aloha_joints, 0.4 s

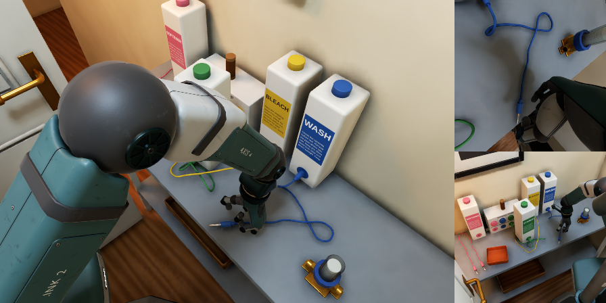R joints -25 42 105 47 73, 426 215 57, -59 36 -73, 39 -66 -64, 23, tips 16 21 107, 16 73 108, 6 44 74. Torso joints 705. Base. Camera 334 -94 760, 16 58 -80, 96 -27 -1
[-0.445, 0.741, 1.835, 0.828, 1.277, 0.24, 0.016, 0.021, 0.107, 0.016, 0.073, 0.108, 0.006, 0.044, 0.074, 0.705, 0.000, 0.000, 0.000]

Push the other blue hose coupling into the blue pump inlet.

[-0.476, 0.871, 1.641, 1.187, 1.691, 0.24, 0.016, 0.020, 0.107, 0.016, 0.073, 0.108, 0.006, 0.044, 0.074, 0.705, 0.000, 0.000, 0.000]
